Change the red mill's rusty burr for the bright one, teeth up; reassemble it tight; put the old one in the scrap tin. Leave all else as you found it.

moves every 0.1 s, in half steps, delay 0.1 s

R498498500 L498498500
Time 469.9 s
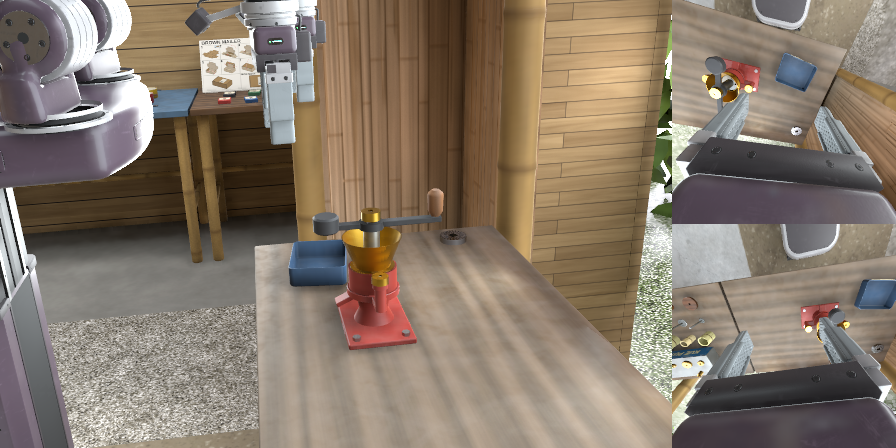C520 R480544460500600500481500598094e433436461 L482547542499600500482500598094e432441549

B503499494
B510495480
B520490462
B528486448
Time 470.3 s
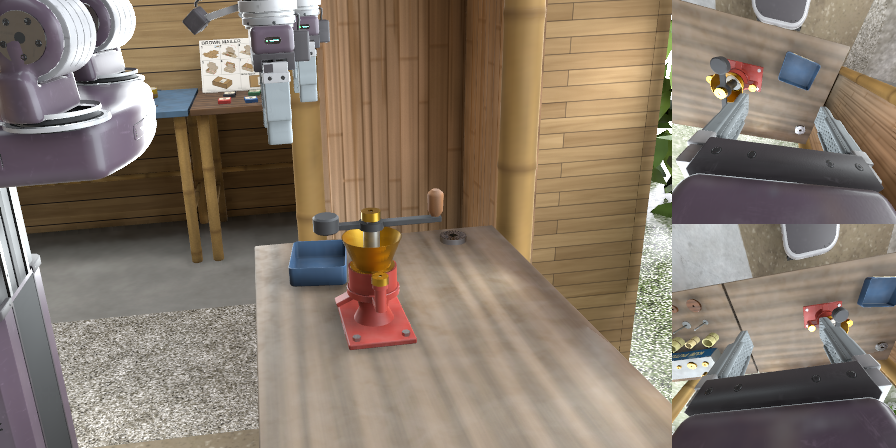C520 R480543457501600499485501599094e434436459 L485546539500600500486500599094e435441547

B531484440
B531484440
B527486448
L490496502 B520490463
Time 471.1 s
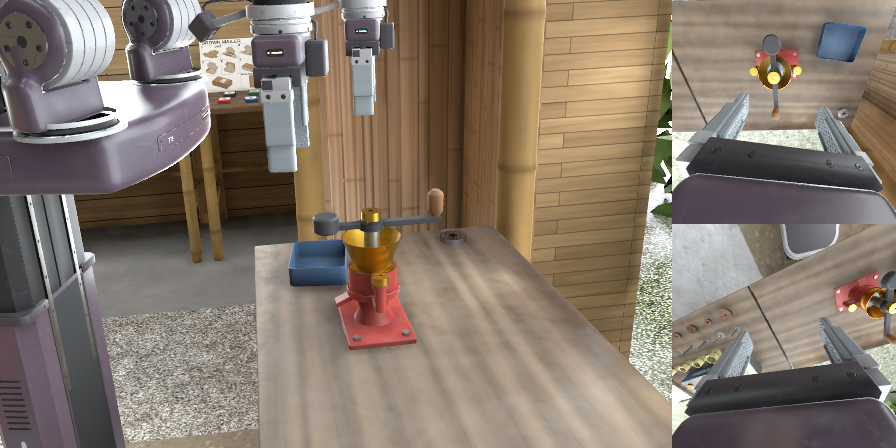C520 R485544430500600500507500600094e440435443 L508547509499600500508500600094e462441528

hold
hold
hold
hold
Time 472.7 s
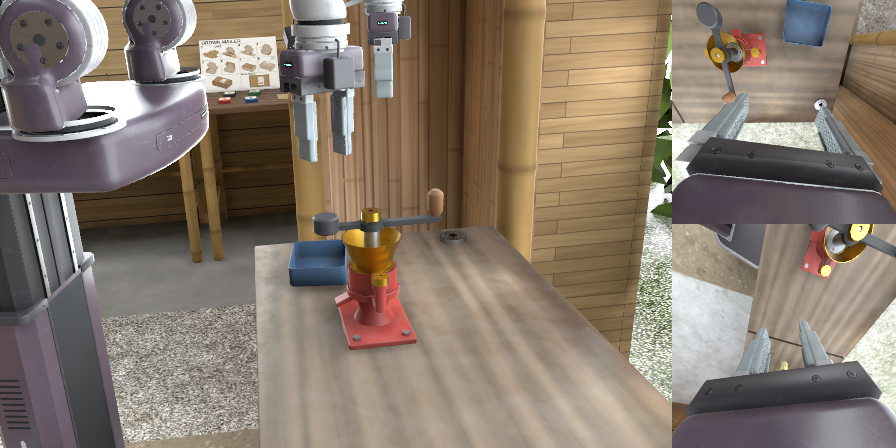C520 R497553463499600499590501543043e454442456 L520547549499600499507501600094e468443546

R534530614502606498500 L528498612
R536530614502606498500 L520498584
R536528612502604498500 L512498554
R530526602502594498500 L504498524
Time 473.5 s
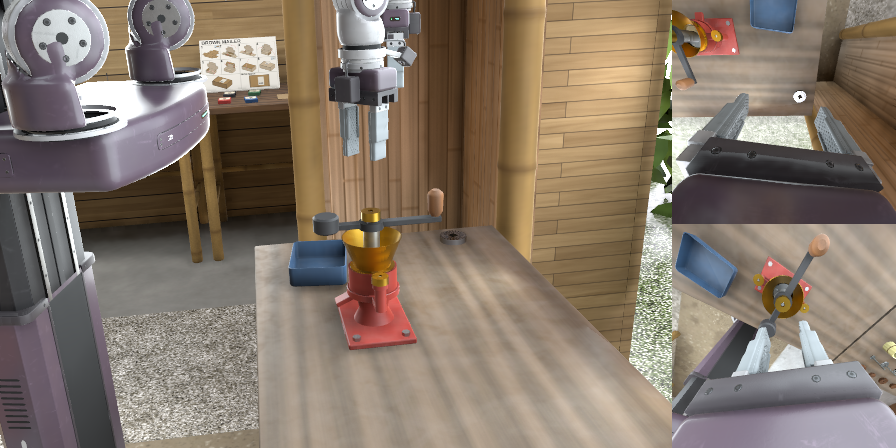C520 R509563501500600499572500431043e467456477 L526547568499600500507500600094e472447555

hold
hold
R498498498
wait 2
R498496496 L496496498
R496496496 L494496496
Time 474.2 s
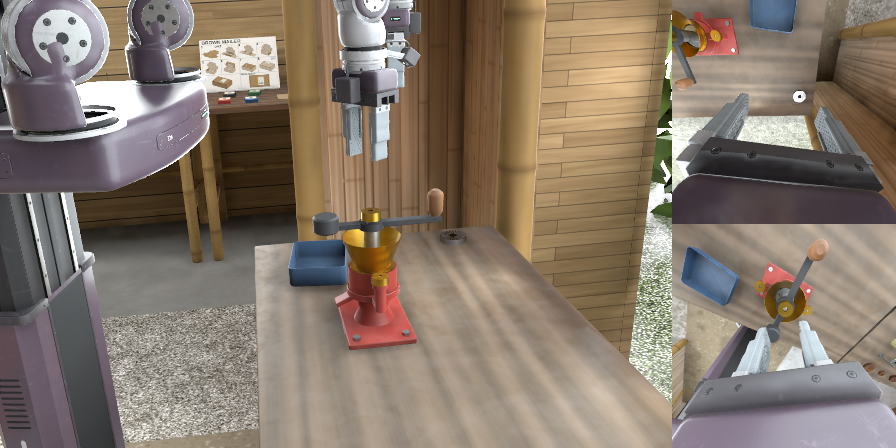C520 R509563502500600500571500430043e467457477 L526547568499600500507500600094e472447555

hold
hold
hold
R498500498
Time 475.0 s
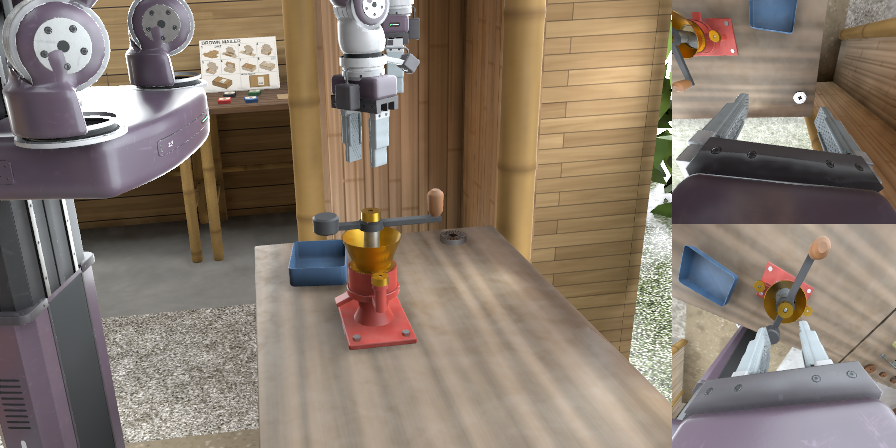C520 R509568502500600500571500430043e467461477 L525552568499600500507500600094e472451555

R498544498e504542502 L498544498e504542500
R498538498e502540500 L498536498e500540500
R498526498e496534496 L498524498e496536498
Re496520496 Le496524498
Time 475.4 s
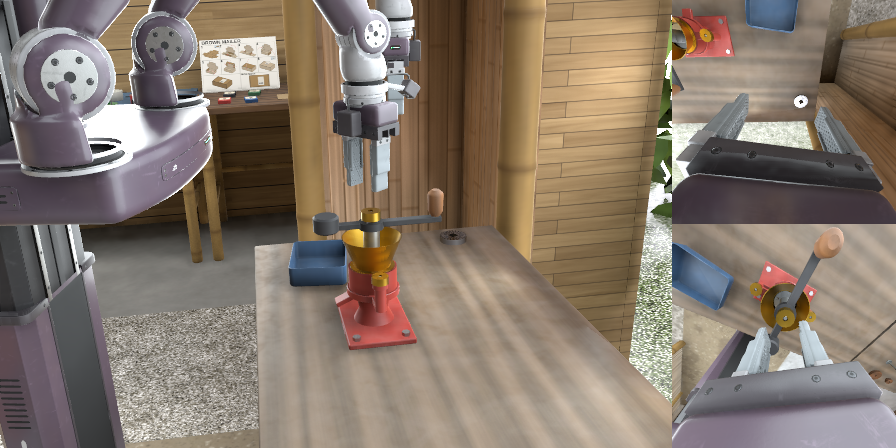C520 R509576502500600500571500430043e468468478 L525560568499600500507500600094e473458555

R496500498
hold
hold
L498500498
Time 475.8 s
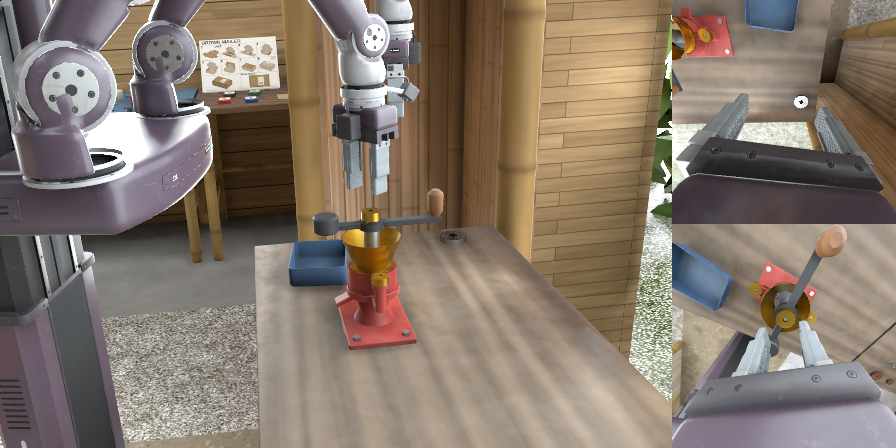C520 R509577502501600500571500430043e467470477 L525560568499600500507500600094e472461554

hold
hold
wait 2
R500508498500502500500
R504522498500504500500
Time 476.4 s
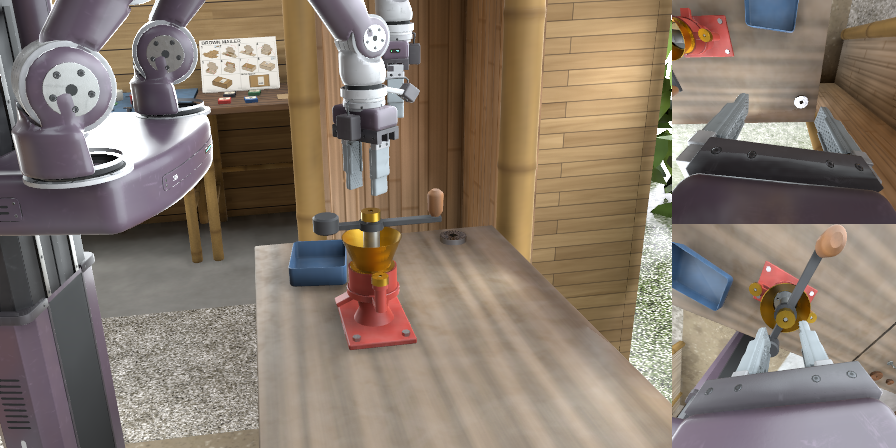C520 R509577502500600500571500430043e467470477 L525560568499600500507500600094e472461554

R504536498502506500500
R504544498
R502540498500502500500
R498528498
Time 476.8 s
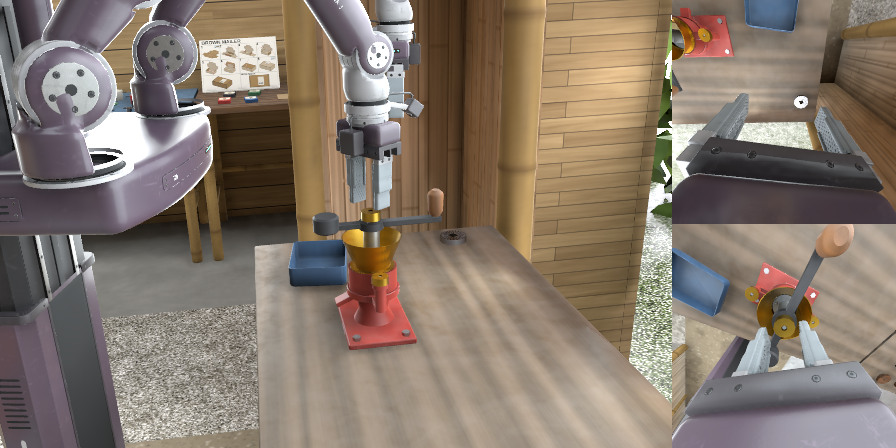C520 R510584502500600501569500427043e470475479 L525560568499600500507500600094e472461554

R496512500
R498504498500500500476
hold
R498498498
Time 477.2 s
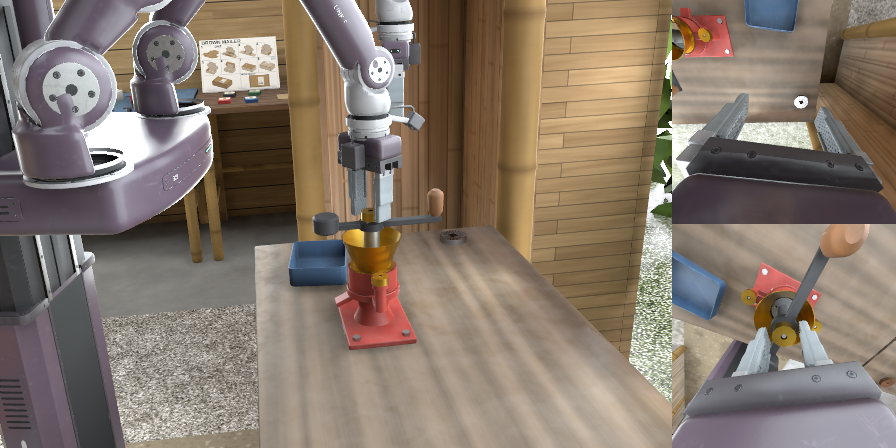C520 R510588502499600500568500427031e472477480 L525560568499600500507500600094e472461554

hold
R498498498502492498500
R498498498502450498500
R498498498500404500500
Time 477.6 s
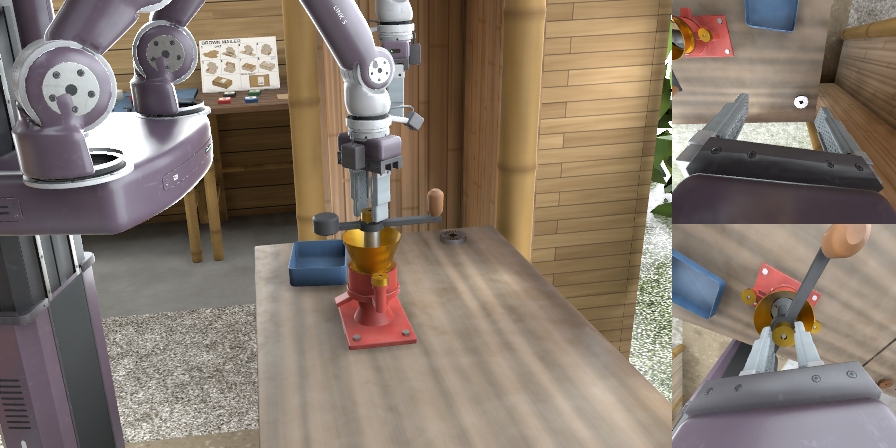C520 R510588502500600500578500437031e472477479 L525560568499600500507500600094e472461554

R498498498500380500500
R498498498502376500500
R498498498502378500500
R498496498502378498500
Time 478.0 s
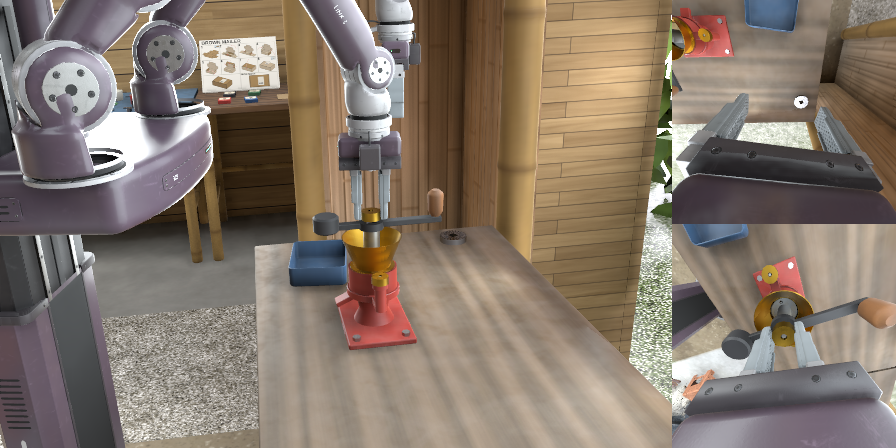C520 R510588502500600500598500520031e472477479 L525560568499600500507500600094e472461554

R498496498500378498500
R498496498500378498500
R498496498502378500500
R498496498502378500500
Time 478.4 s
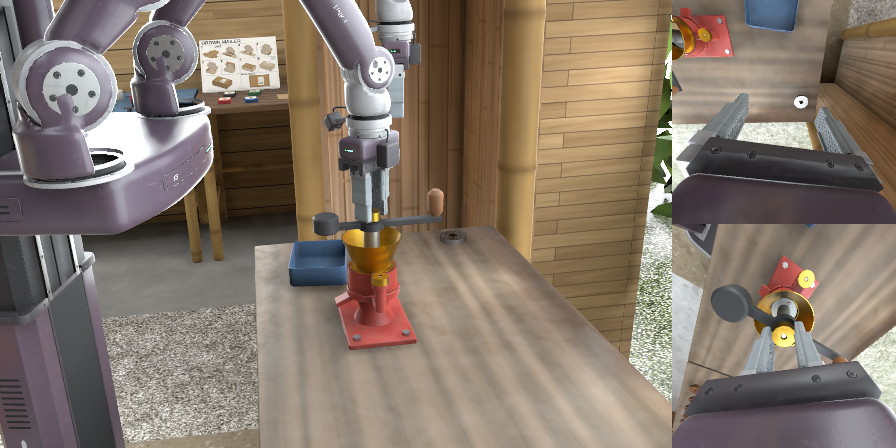C520 R511588502500600500546500589031e472477479 L525560568499600500507500600094e472461554

R496496498502376498500
R496496498502376498500
R496496498500378500500
R496496498500378500500
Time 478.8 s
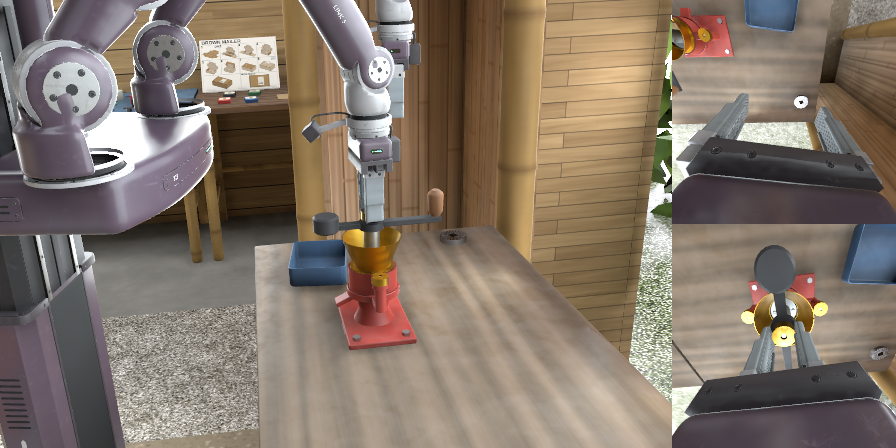C520 R511588502500600500459500591031e472477479 L525560568499600500507500600094e472461554

R496496498500378500500
R498496496500378500500
R498496496500378500500
R498496496500376500500
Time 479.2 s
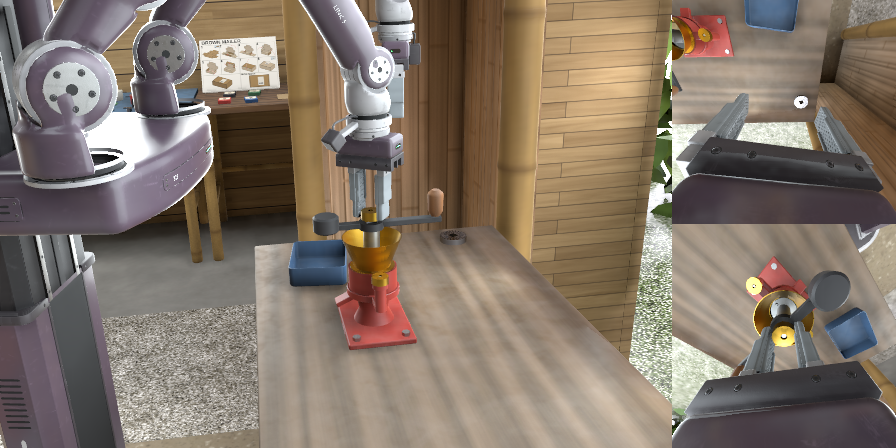C520 R510588502500600500403500525031e472477479 L525560568499600500507500600094e472461554

R498496496502376500500
R498496496502376500500
R498496496500378498500
R498496496500378498500
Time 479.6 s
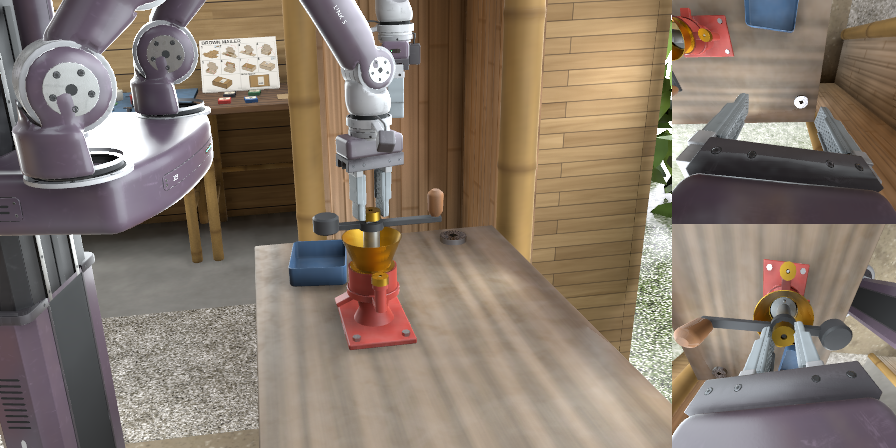C520 R510588502499600501414500449031e472477479 L525560568499600500507500600094e472461554

R498496496500378498500
R498496496502376498500
R498496498502376498500
R498496498502386498500
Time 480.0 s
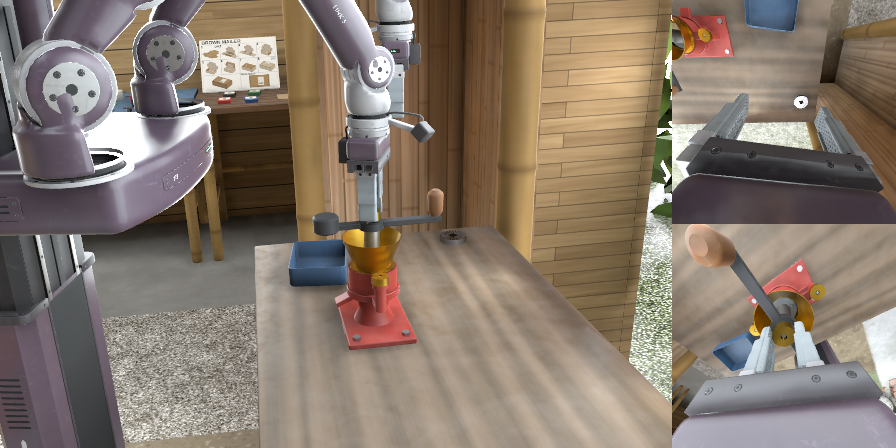C520 R510588502500600500498500400031e471477479 L525560568499600500507500600094e472461554

R498496498502428500500
R498496498500472500500
hold
hold
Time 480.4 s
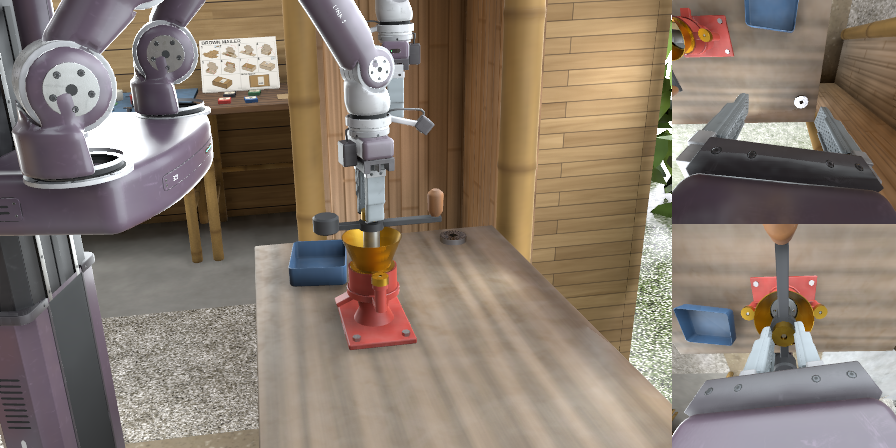C520 R510588502500600500530500404031e471477479 L525560568499600500507500600094e472461554

hold
hold
R498494498
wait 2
R498494498500550500510
R498494498500600500500
R498494498500620500500
R496498498500622500500
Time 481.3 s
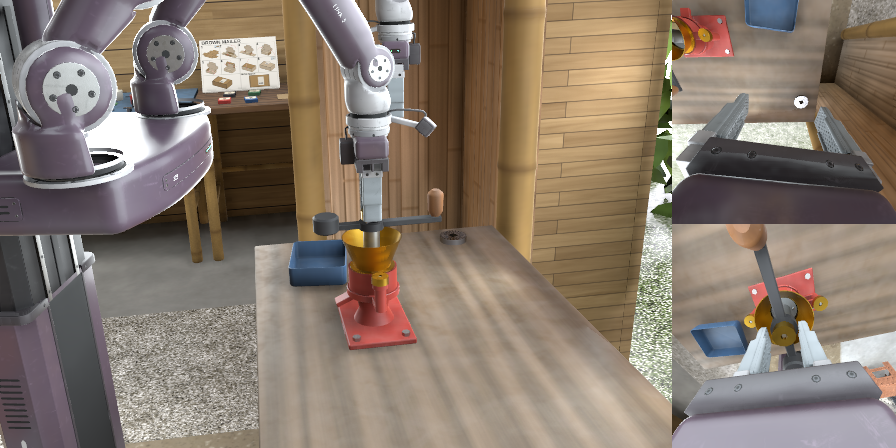C520 R511587502500600500495500400041e471477479 L525560568499600500507500600094e472461554

R498500498500622500500
R498500498500622500500
R498500498500622502500
R498498498500622502500
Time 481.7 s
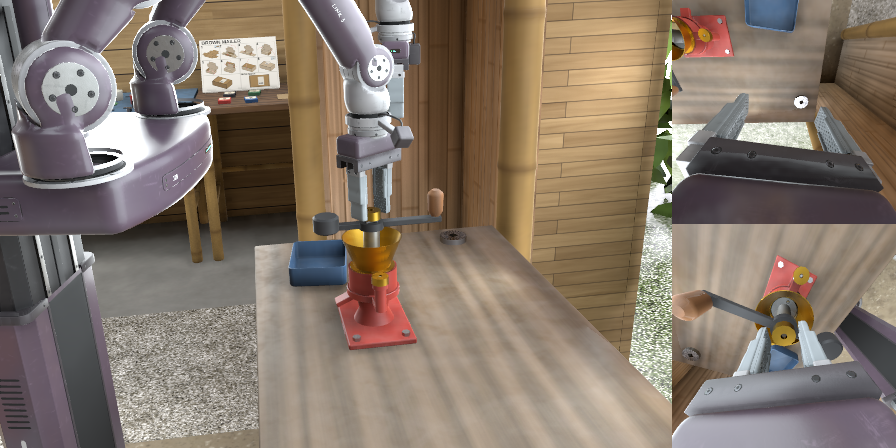C520 R510587502500600501413501451041e471477479 L525560568499600500507500600094e472461554

R498498498498622500500
R498498498498624500500
R496498498500624500500
R496498498500624500500
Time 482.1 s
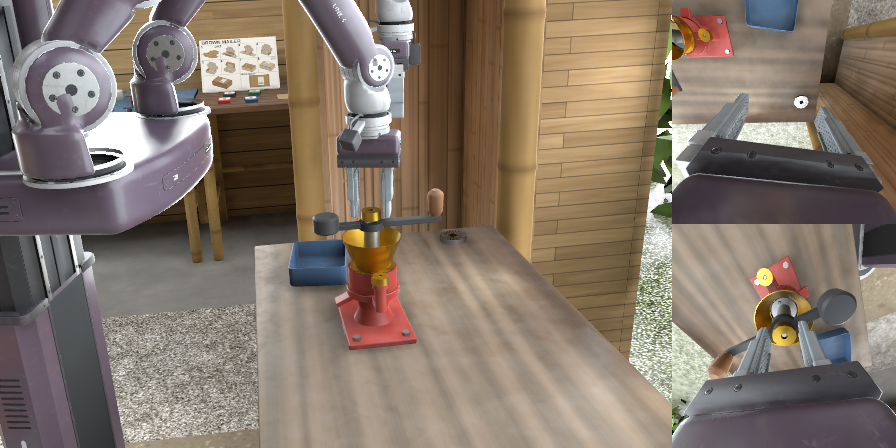C520 R511587502500600500404500526041e471477479 L525560568499600500507500600094e472461554

R498498498500622502500
R498500498500622502500
R498500498500622500500
R498498498500622500500
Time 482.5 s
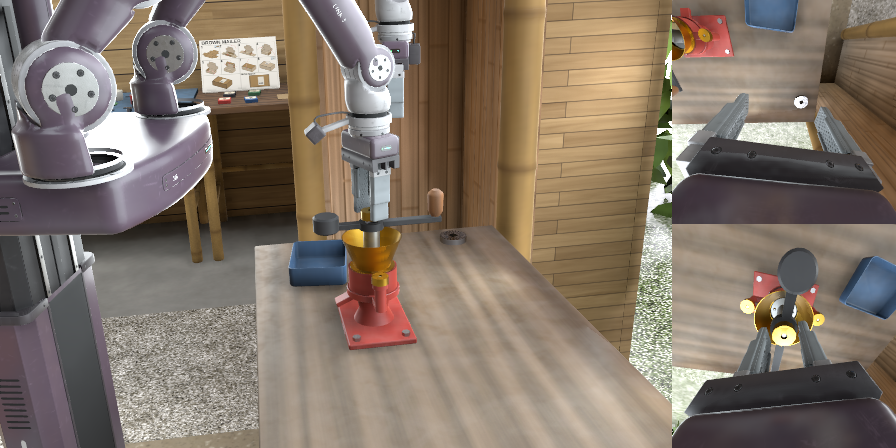C520 R510587502500600500461500592041e471477479 L525560568499600500507500600094e472461554

R498498498500622500500
R498498498500622500500
R498498498500622500500
R498498498500622500500e506496502 Le502504500
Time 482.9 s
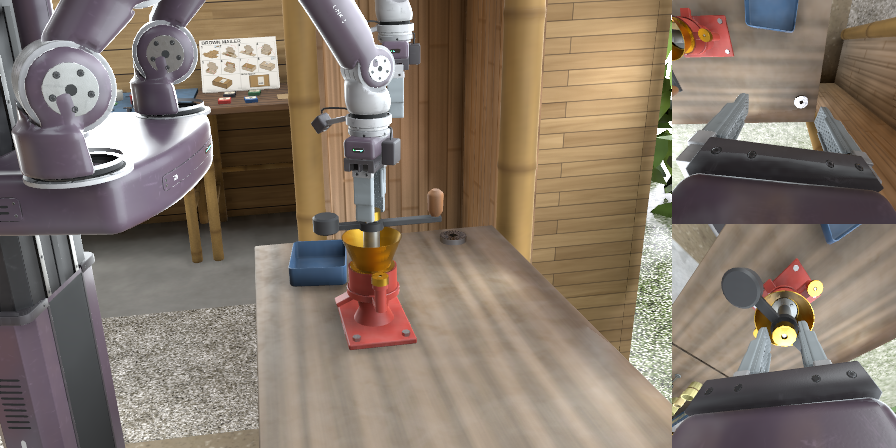C520 R510587502500600500547500588041e471478479 L525560568499600500507500600094e472461554

R498498498500622500500
R498500498500622500500
R498498498500622500500
R498498498500608500485
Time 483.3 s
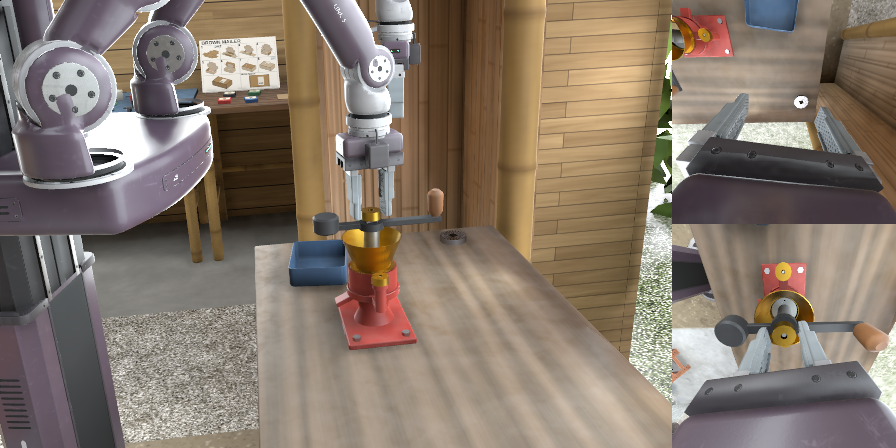C520 R510587502500600500600500507041e472477479 L525560568499600500507500600094e472461554

R498498498500524500500
R498498500500432500500
R498498500500386498500
R498498498500378498494
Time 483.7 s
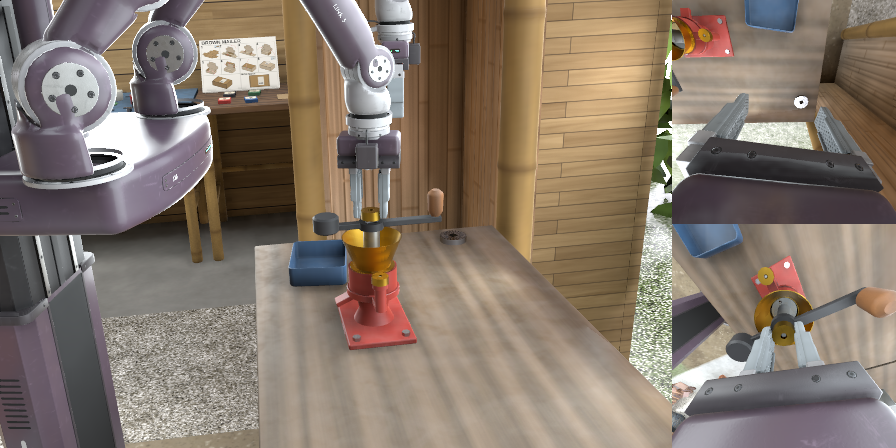C520 R510587502500600500600500509031e471477479 L525560568499600500507500600094e472461554

R498498498500378500500
R498498498500376500500
R498498498502376500500
R498498498502378500500
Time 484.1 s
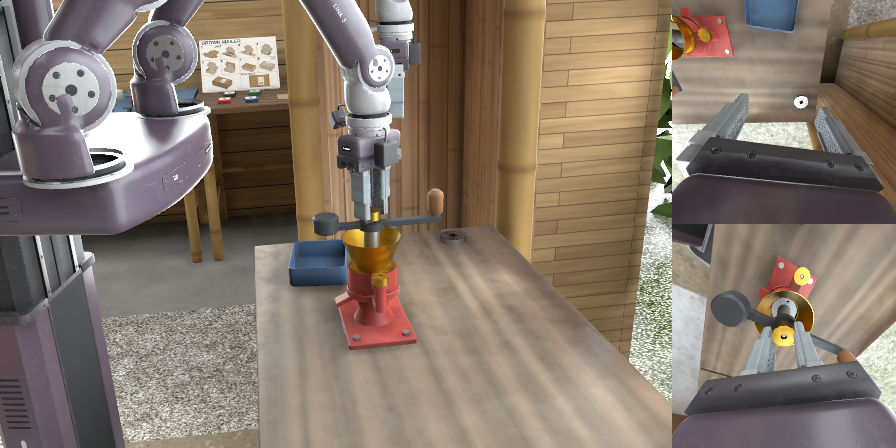C520 R510587502500600500555500584029e471477479 L525560568499600500507500600094e472461554

R498498498500378500500
R498496498500376498500
R498496498502376498500
R498496498502378500500
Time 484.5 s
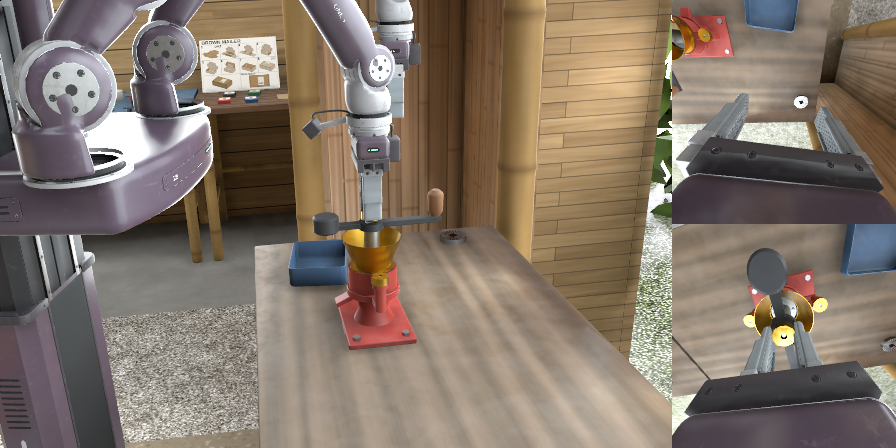C520 R511587502500600500469500595029e471477479 L525560568499600500507500600094e472461554

R498496498500378500500
R498496498500378500500
R498496498502378500500
R498496498502376500500
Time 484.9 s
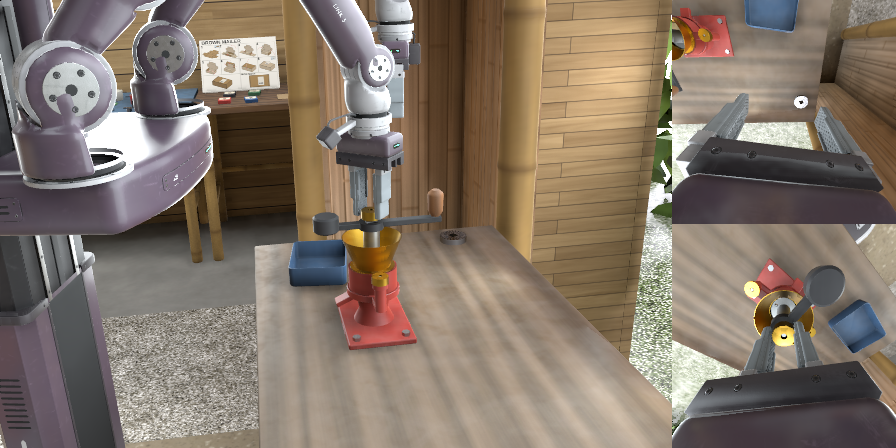C520 R510587502500600500406500535029e471477479 L525560568499600500507500600094e472461554

R498496496502378500500
R498496496500378498500
R498496496500378498500
R498496498500376498500
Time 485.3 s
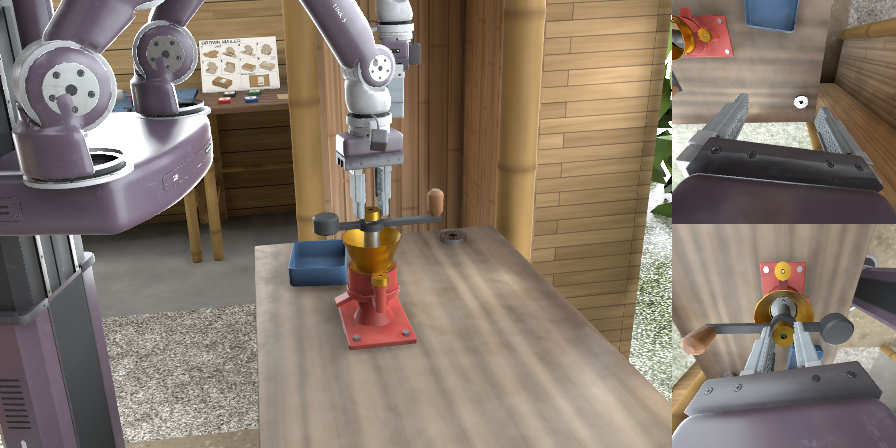C520 R510587502500600500414500449029e471477479 L525560568499600500507500600094e472461554

R498496498502376498500
R498496498502378498500
R498496498502378498500
R498496498502386500500
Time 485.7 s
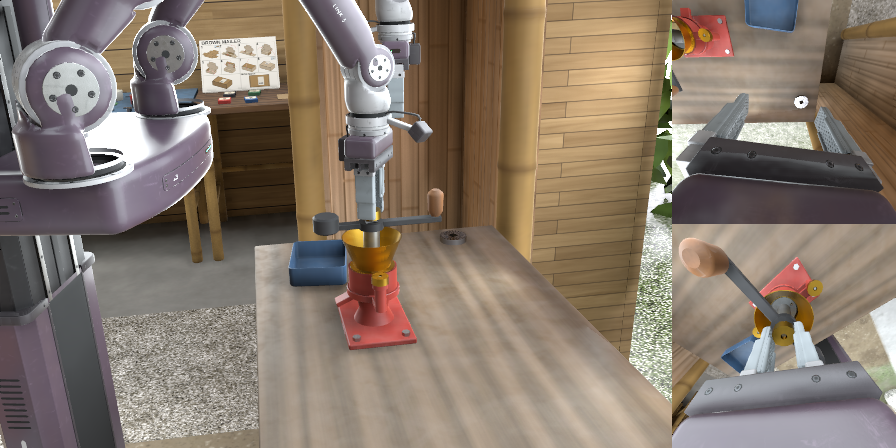C520 R510587502500600500486500401029e471477479 L525560568499600500507500600094e472461554

R498496498502426500500
hold
hold
hold
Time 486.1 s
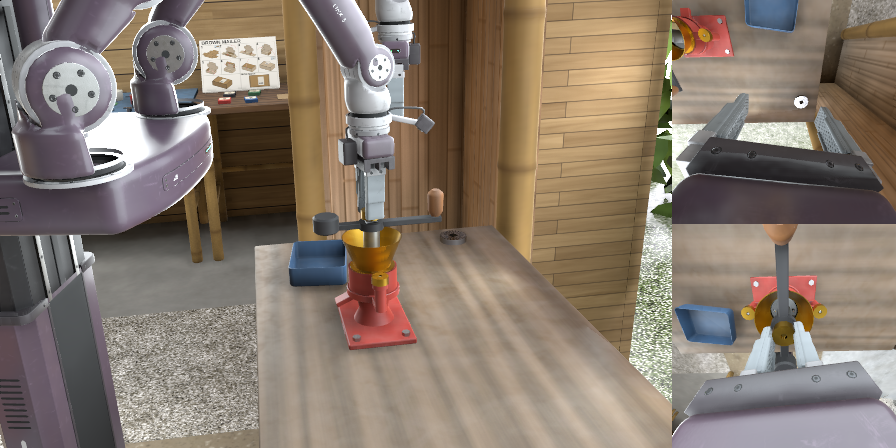C520 R510587502500600500529500404029e471477479 L525560568499600500507500600094e472461554

R498496498500550500511
R498496498500600500500
R498498498500622500500
R498500498500622500500
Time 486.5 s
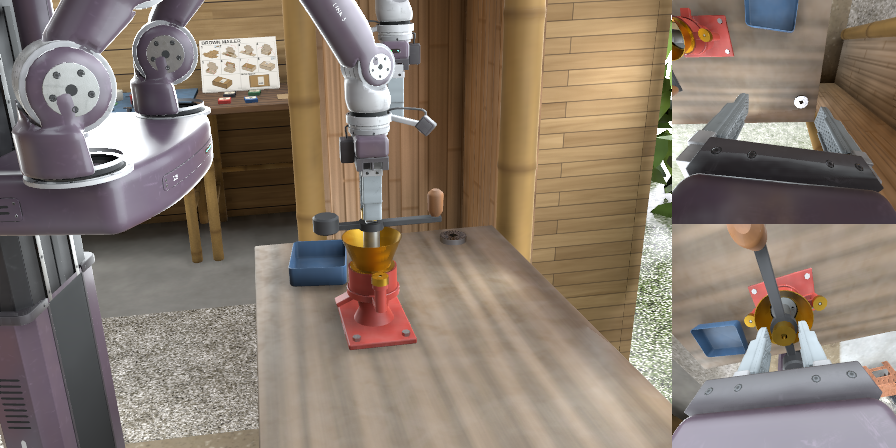C520 R510587502500600500484500401040e471477479 L525560568499600500507500600094e472461554

R498498498500622500500
R496498498500622500500
R496498498500622500500
R498500498500622500500
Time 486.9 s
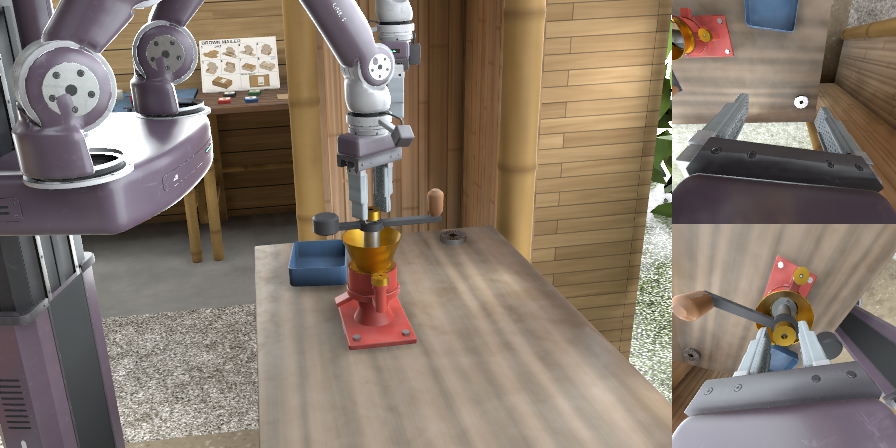C520 R510587502500600500413500451040e471477479 L525560568499600500507500600094e472461554

R498500498500624502500
R498498498500622502500
R498498498500622500500
R498498498498622500500
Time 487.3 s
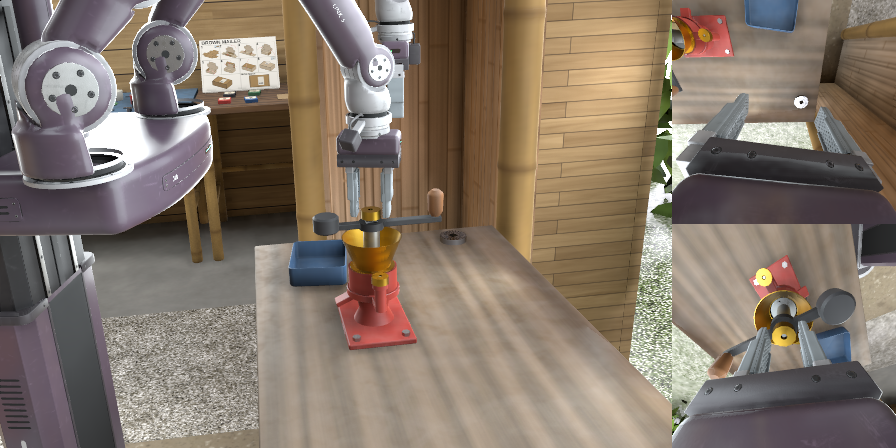C520 R511587502500600501407500537040e471477479 L525560568499600500507500600094e472461554

R496498498500622502500
R498498498500624500500
R498498498500624500500e506496504 Le502504500
R498498498500622500500
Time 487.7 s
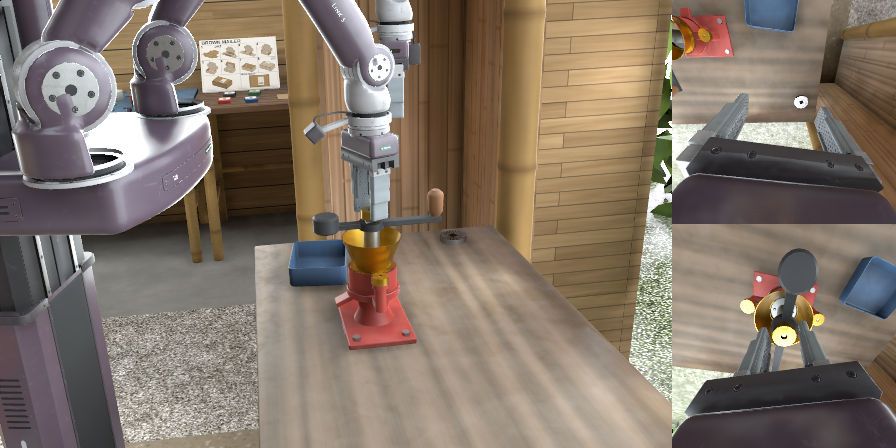C520 R510587502500600500472500596040e471477479 L525560568499600500507500600094e472461554

R498500498500622500500
R498500498500622500500
R498498500500622500500
R498498500500622500500
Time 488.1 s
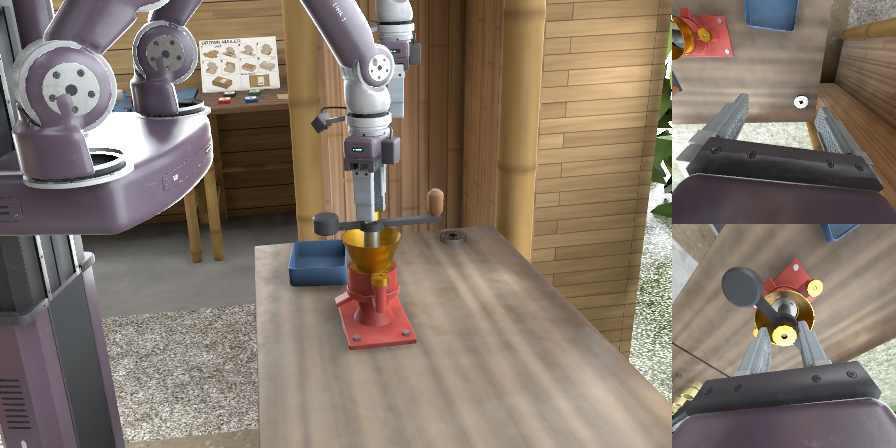C520 R510587502500600500557500582040e471477479 L525560568499600500507500600094e471461554

R498498498500624500500
R498498498500622500500
R498498498500622500500
R498498498500606500485
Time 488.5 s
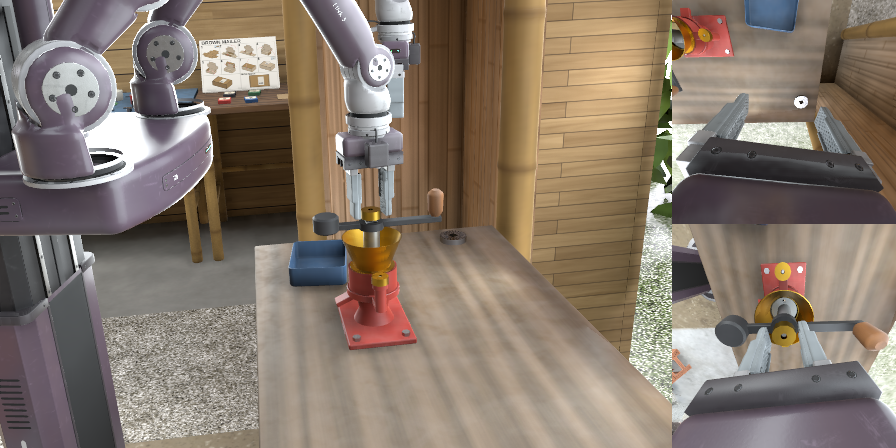C520 R510587502500600500600500507040e471477479 L525560568499600500507500600094e471461554

R498498498500524500500
R498498498500432500500
R498498498502386500500
R498498498502378500493
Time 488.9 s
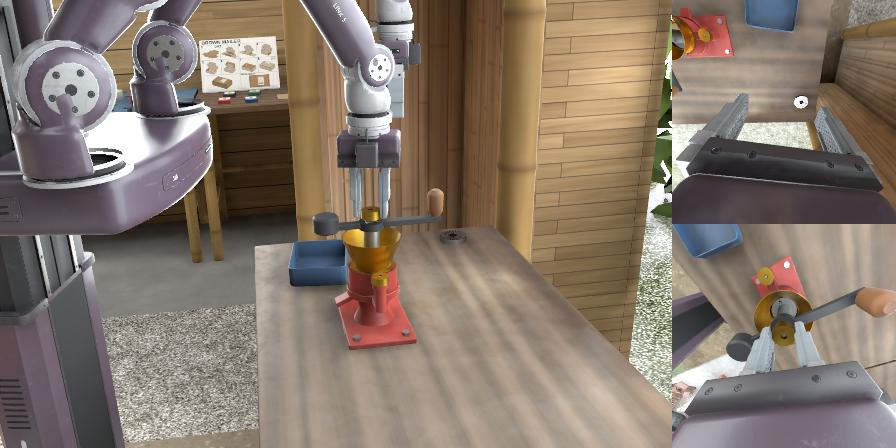C520 R510587502500600500600500509031e471477479 L525560568499600500507500600094e471461554

R498498498500378498504
R498498498500376498500
R498498498502376500500
R498498498502378500500
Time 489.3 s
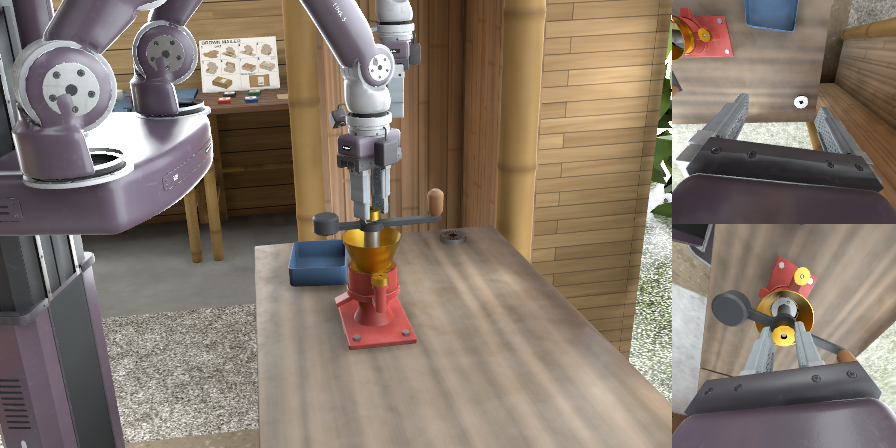C520 R510587502500600500564500577031e471477479 L525560568499600500507500600094e471461554

R498498498502378498500
R498498498502378498500
R498498498500376500500
R498498498500378500500
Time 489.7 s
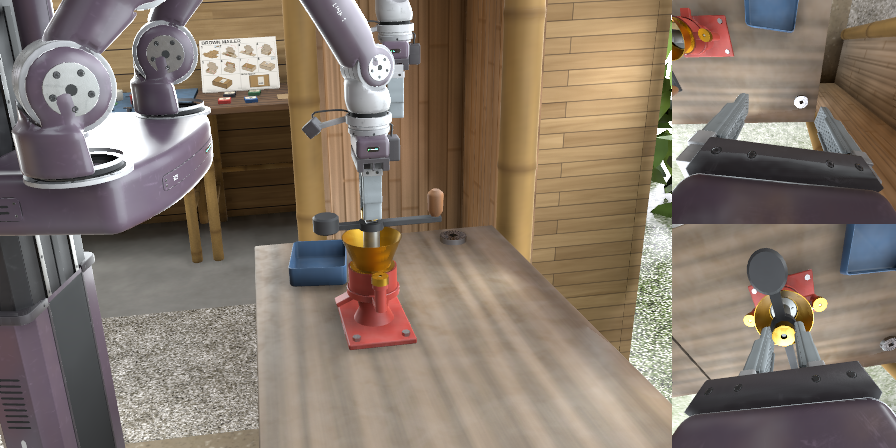C520 R511587502500600500469500595031e471477479 L525560568499600500507500600094e471461554

R498496498502378500500
R498496498502378500500
R498496498502378500500
R498496496500376498500
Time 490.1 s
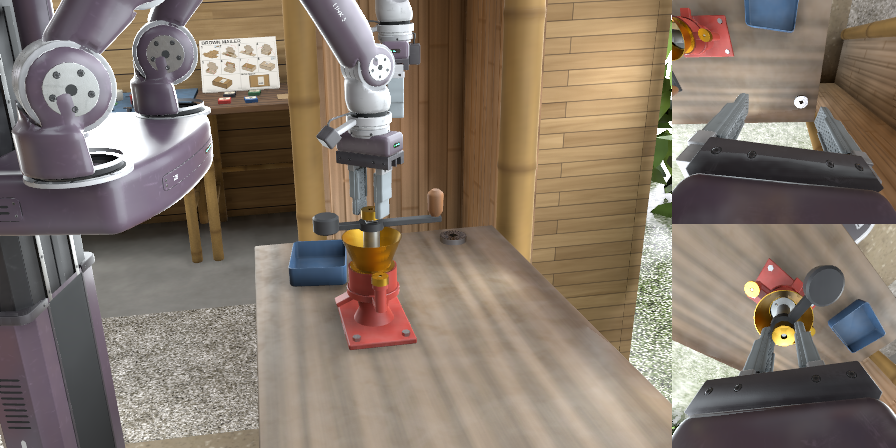C520 R510587502500600500407500536031e471477479 L525560568499600500507500600094e471461554

R498496496500376498500
R498496496500378500500
R498496496502378500500
R498496498502376498500
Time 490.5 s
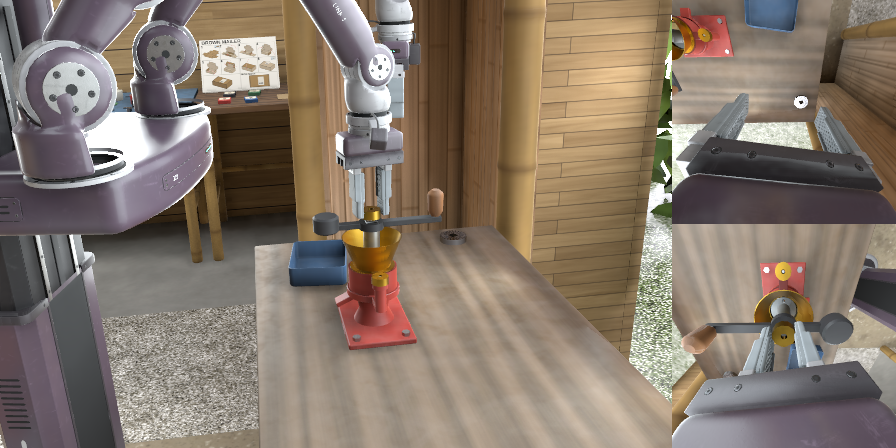C520 R510587502500600500414500449031e471477479 L525560568499600500507500600094e471461554

R498496498500376498500
R498496498500378498500
R498496498502378498500
R498496498502386498500
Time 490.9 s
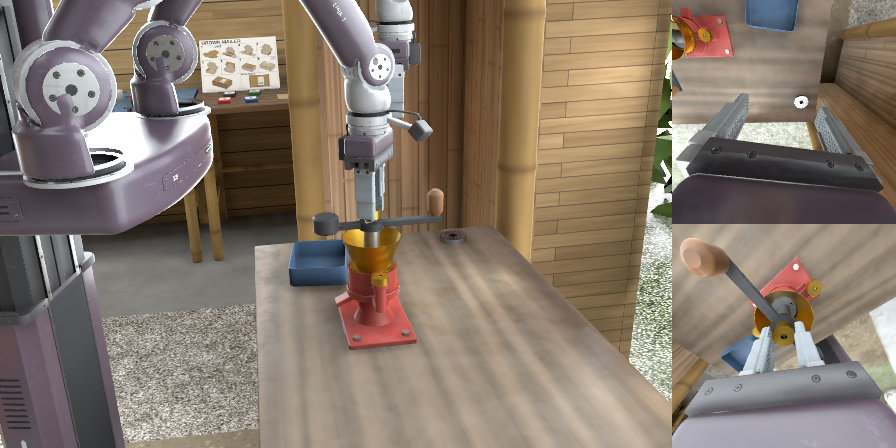C520 R510587502500600500486500401031e471477479 L525560568499600500507500600094e471461554

R498496498502426500500
hold
hold
hold
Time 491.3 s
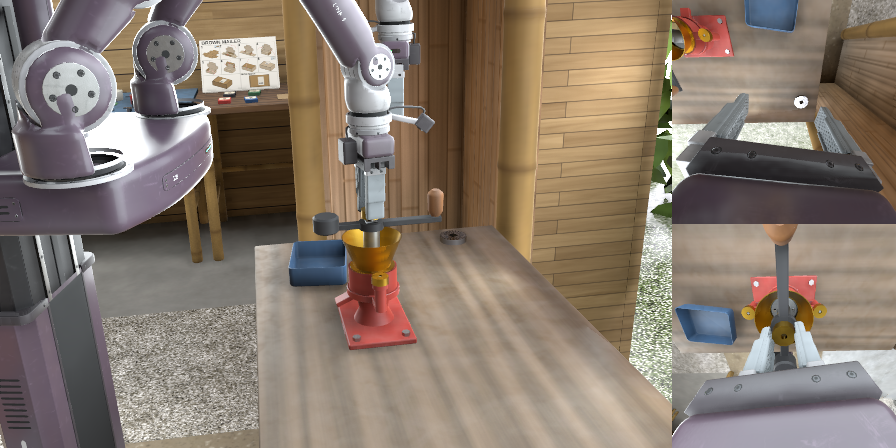C520 R510587502500600500529500404031e471477479 L525560568499600500507500600094e471461554

R498496498500550500510
R498496498500600500500
R498496498500622500500
R498500498500622500500
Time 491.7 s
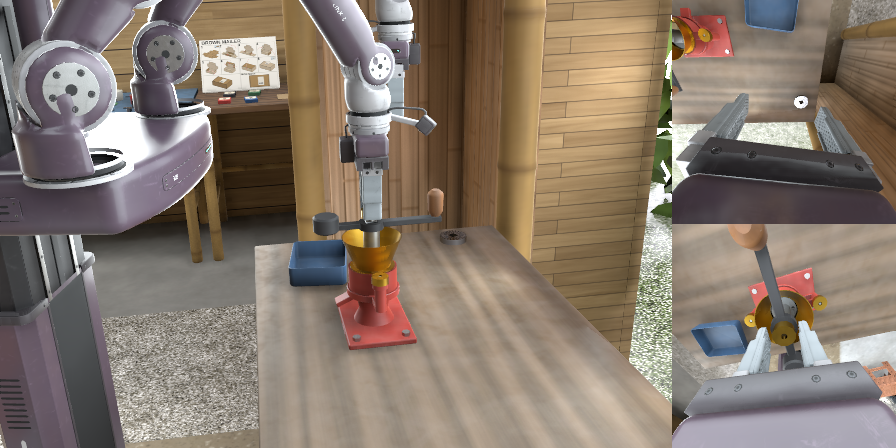C520 R510586502500600500484500401041e471477479 L525560568499600500507500600094e471461554

R498500498500622500500
R496500498500622500500
R496498498500622500500
R498498498500622500500
